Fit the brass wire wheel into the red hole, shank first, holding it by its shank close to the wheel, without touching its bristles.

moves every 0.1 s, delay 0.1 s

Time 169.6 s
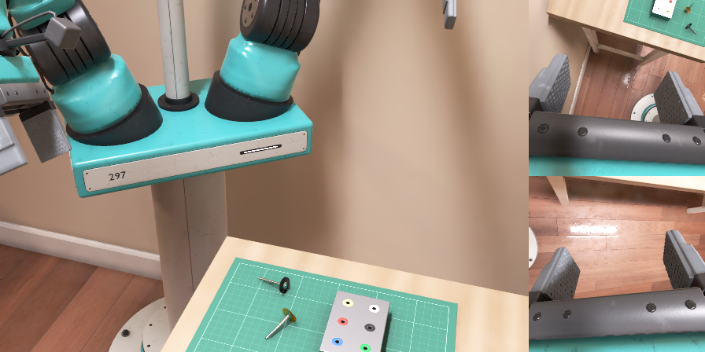C533 R440586391539582458487460409094 L576565438492572431402507518094

hold
L495503496501501500500
L488507490501504500500
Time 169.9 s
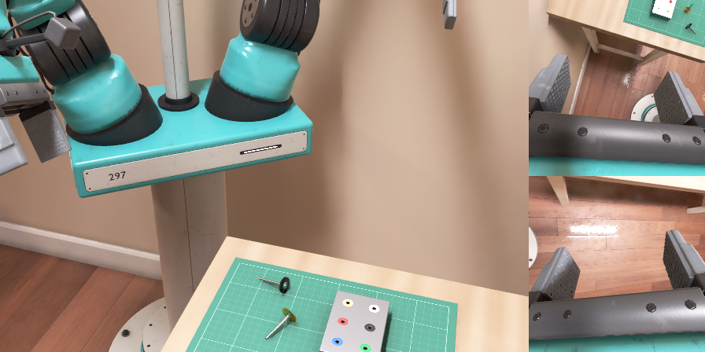C533 R440586391539582458487460409094 L575565438492572431402507518094

L478513481502507500500
L470519474504509500500
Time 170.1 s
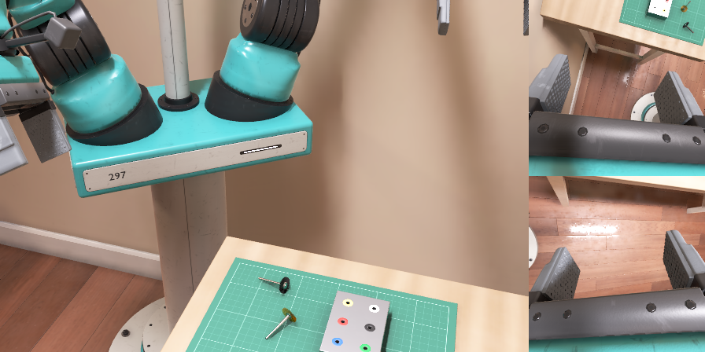C533 R440586391539582458487460409094 L572567436490572432403506521094

L465522470504510501500
L464522469504510501500
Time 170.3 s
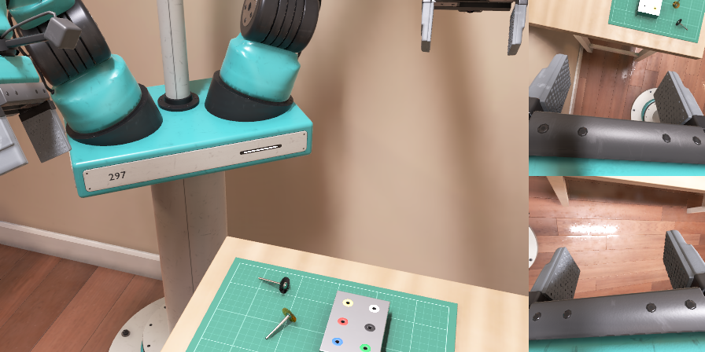C533 R440586391539582458487460409094 L567570431486574434404506527094

L464522470504509500500
L464523470504509500490
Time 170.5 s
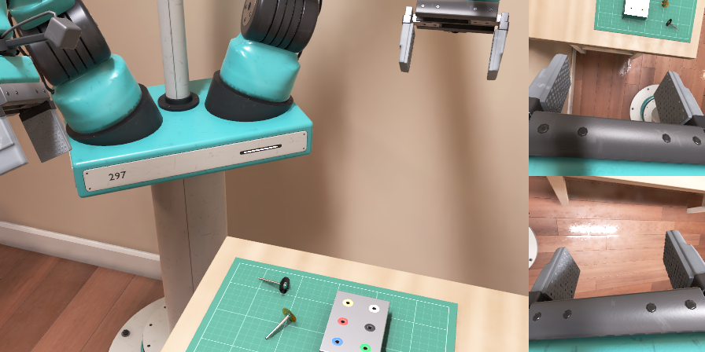C533 R440586391539582458487460409094 L559575424481576438406504534094

L464523470503509500500
L464523470503509500483
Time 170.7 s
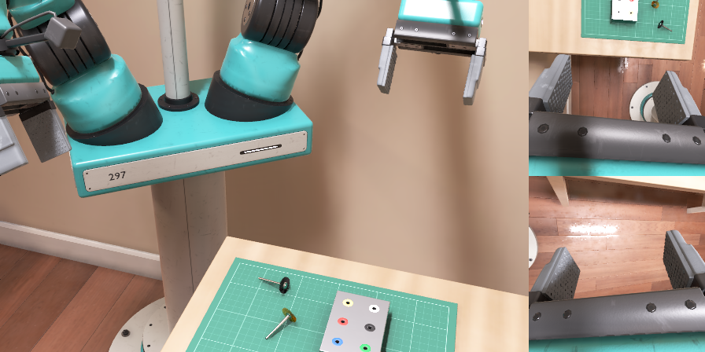C533 R440586391539582458487460409094 L549582416476578443409503542086

L465523471502509500500
L465525470502509499488
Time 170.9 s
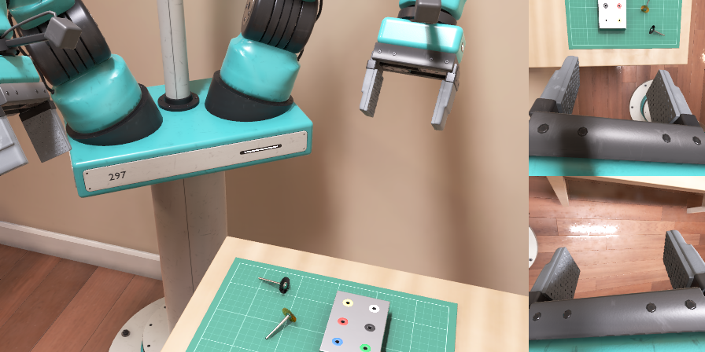C533 R440586391539582458487460409094 L541587410472580446412502548074

L466524471502508499500
L466525471502507500488
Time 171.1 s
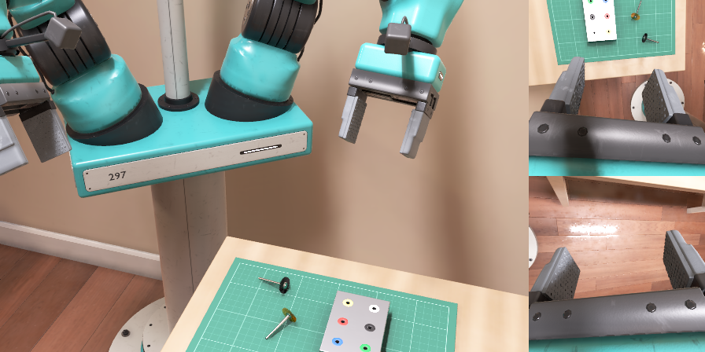C533 R440586391539582458487460409094 L533592403470581449416502554063

L466526471502507500500
L466527471501507500488
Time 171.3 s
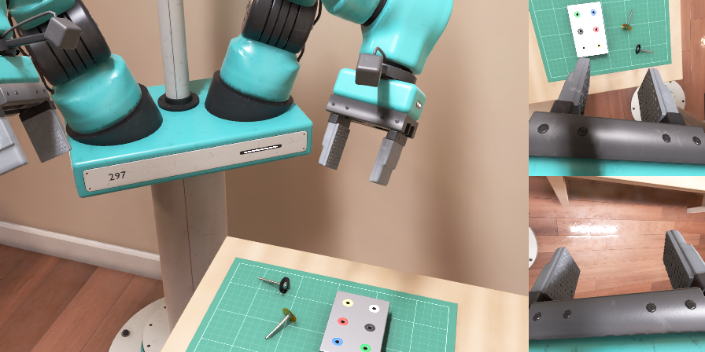C533 R440586391539582458487460409094 L526598397467582453419501558053

L467528473500507500500
L468530473500507499488
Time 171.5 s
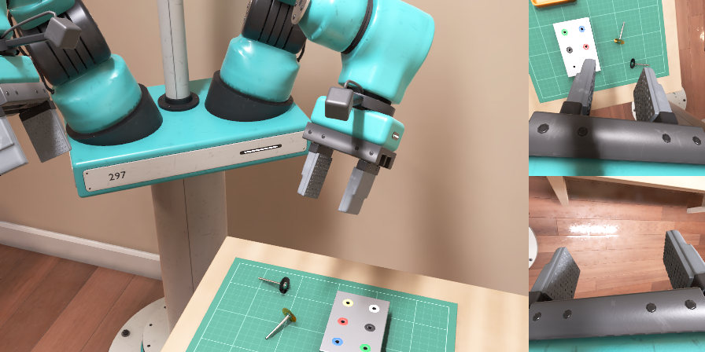C533 R440586391539582458487460409094 L518604390465582455422501563042

L469531474501507500500
L471534475501507500500
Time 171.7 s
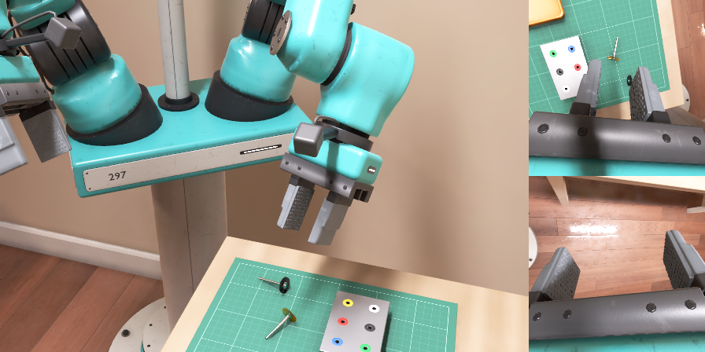C533 R440586391539582458487460409094 L511610385463583457426501567032

L478533481500506500500
L486526489500504500500
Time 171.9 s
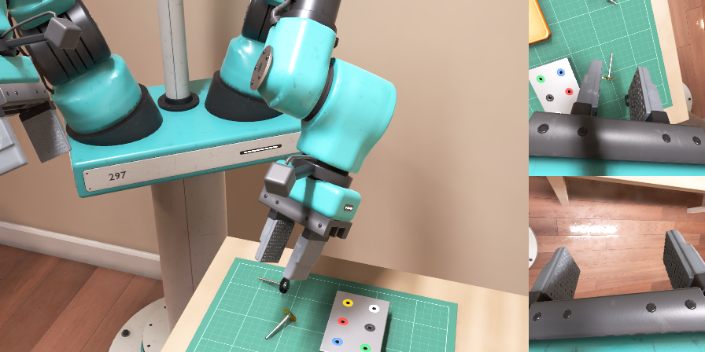C533 R440586391539582458487460409094 L506616380461583460429501570032

L493517494
L497508497
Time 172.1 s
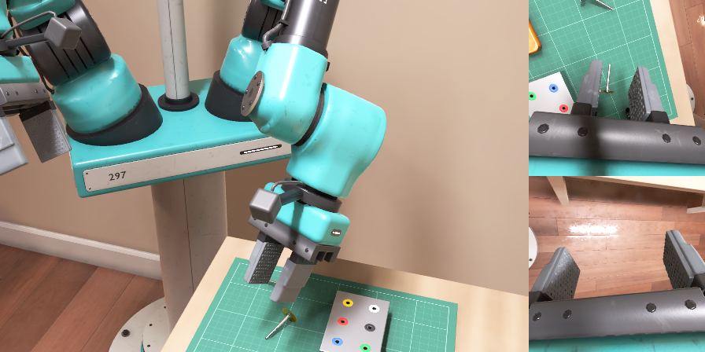C533 R440586391539582458487460409094 L502623378460583461431500573032

hold
hold
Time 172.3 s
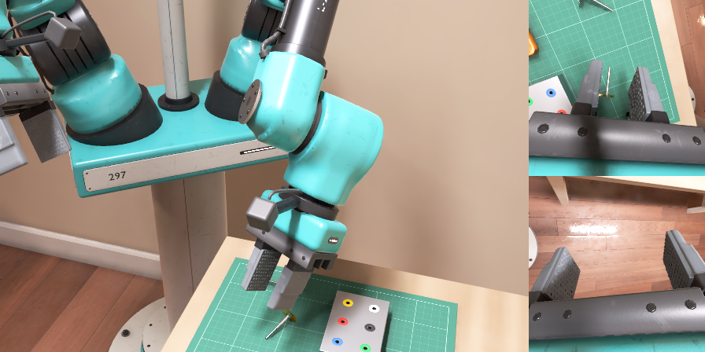C533 R440586391539582458487460409094 L502624377460583461431500572032

L500501500
L502508500
L504516499501498500500
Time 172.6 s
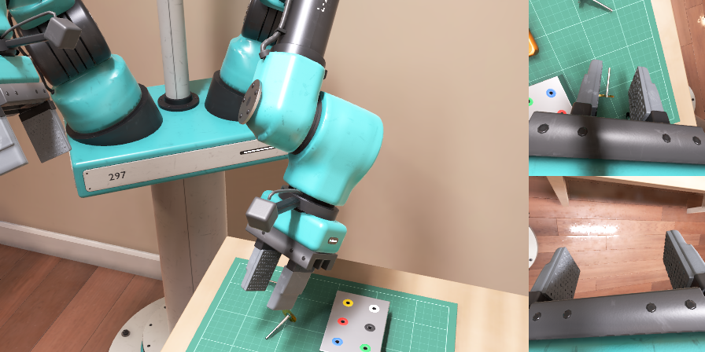C533 R440586391539582458487460409094 L502624377460583461431501572032

L504520499
L502520499500499500500
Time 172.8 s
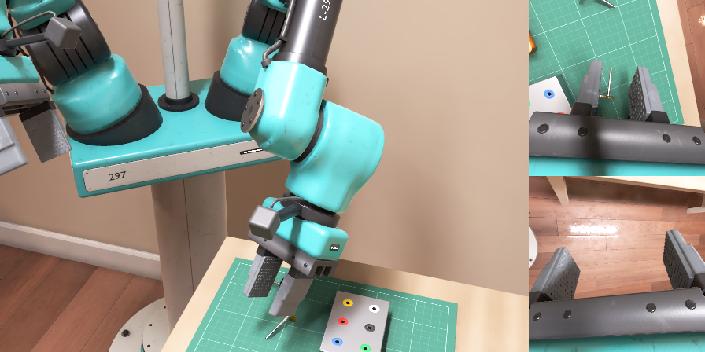C533 R440586391539582458487460409094 L503628377460583461430500572032

L501517500
L500512500
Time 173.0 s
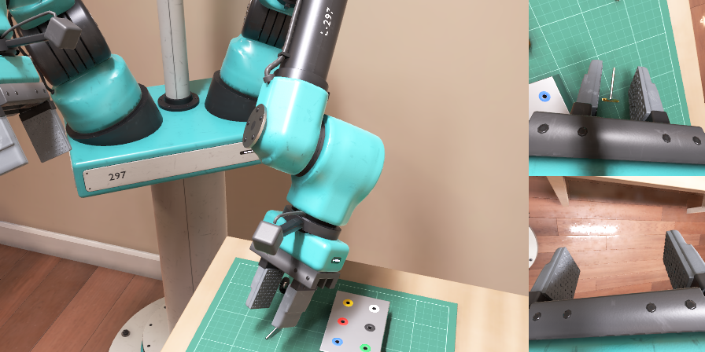C533 R440586391539582458487460409094 L503632377461583461430500571032

L501506500
hold
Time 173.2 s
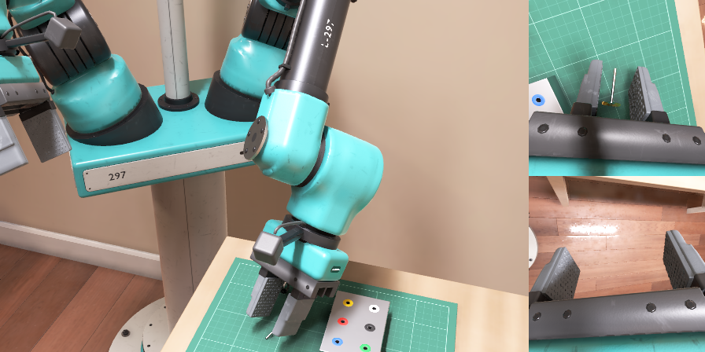C533 R440586391539582458487460409094 L503635377461583461430500571032

hold
hold
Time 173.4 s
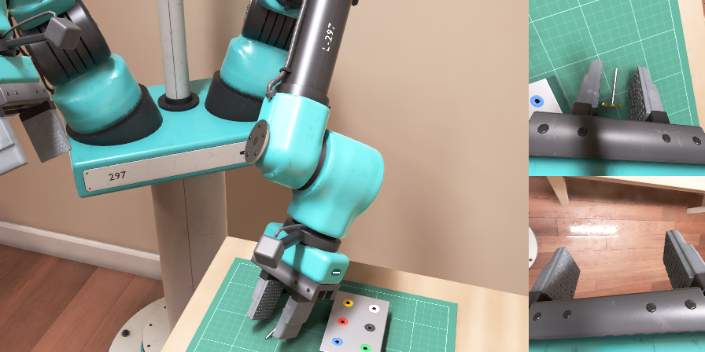C533 R440586391539582458487460409094 L504636377461583461430500571032

L500500500500500500468
hold
hold
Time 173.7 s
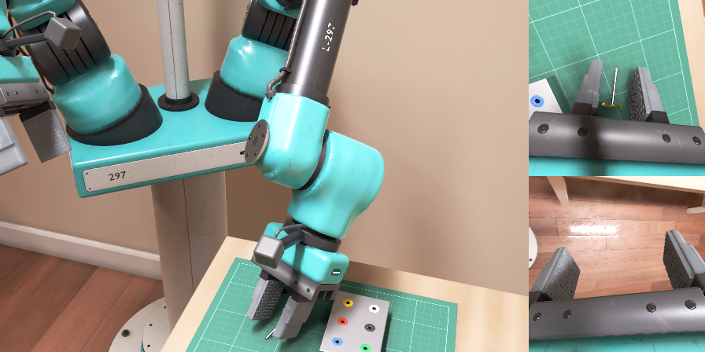C533 R440586391539582458487460409094 L504636377461583461430500571028

hold
hold
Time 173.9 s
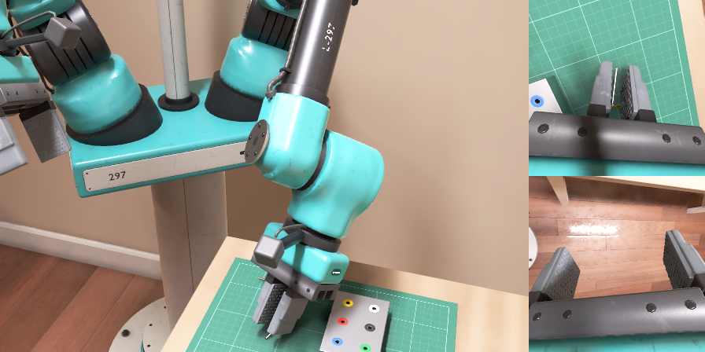C533 R440586391539582458487460409094 L504636377461583461430500571014

hold
hold
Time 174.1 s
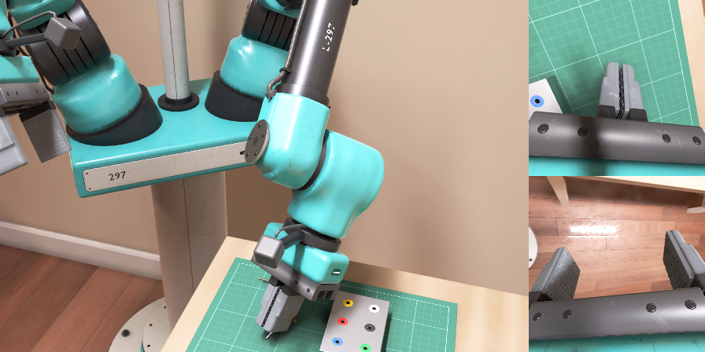C533 R440586391539582458487460409094 L504636377461583461430500571002

hold
L499493500500501498500
L499486500501503495500
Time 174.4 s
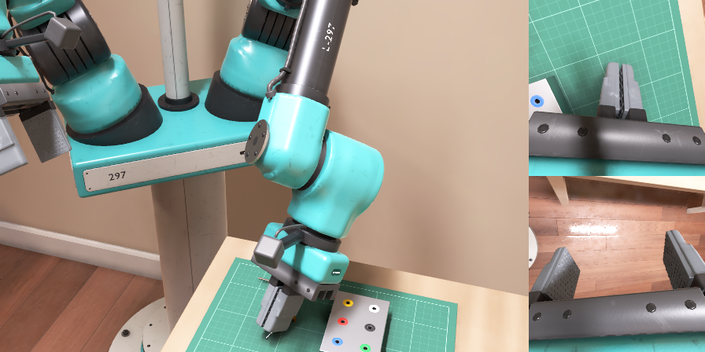C533 R440586391539582458487460409094 L504636377461583461430500571002

L499482500503507489500
L499483501504511484500
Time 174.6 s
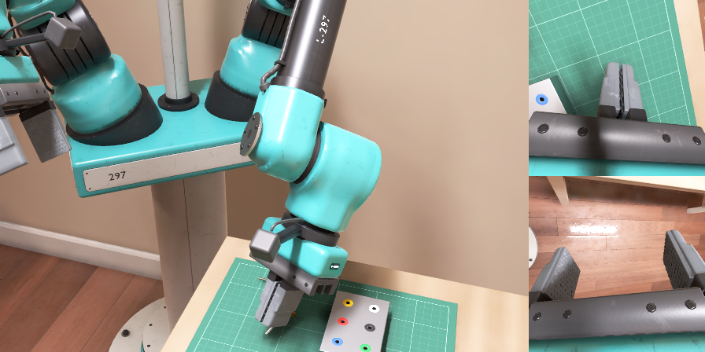C533 R440586391539582458487460409094 L503632377463585462431502572002

L500482501504513481500
L502484501505514480500
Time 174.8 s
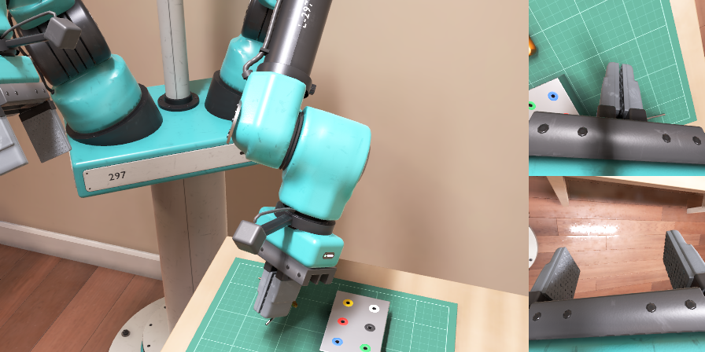C533 R440586391539582458487460409094 L503629377470590467438507578002

L503486500505514479500
L505488500505514479500
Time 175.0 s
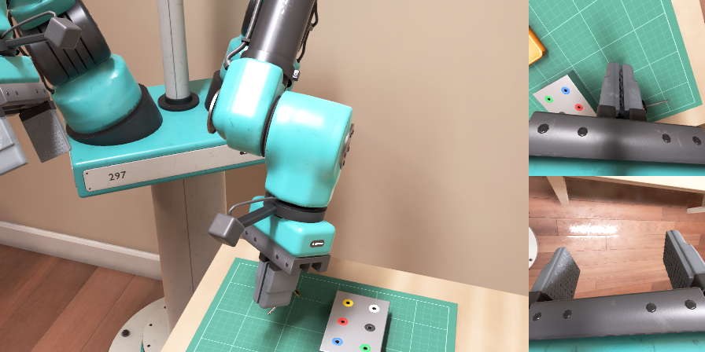C533 R440586391539582458487460409094 L504625377481594473448513584002

L508491501505514479500
L511494501505514479500
